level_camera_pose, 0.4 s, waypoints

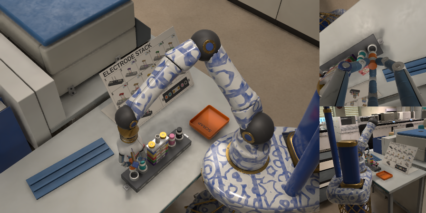R -99 1126 689, 0 100 1, -97 0 26, 16, tips 0 -17 146, 14 8 147, -12 8 147. Base. Camera 2111, 0 77 64, 100 0 0
R475782422500600501403500526016t500500500i500500500m500500500 B500500500

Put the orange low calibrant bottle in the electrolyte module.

R476783422500600500403500526001t500509496i488494494m511493494
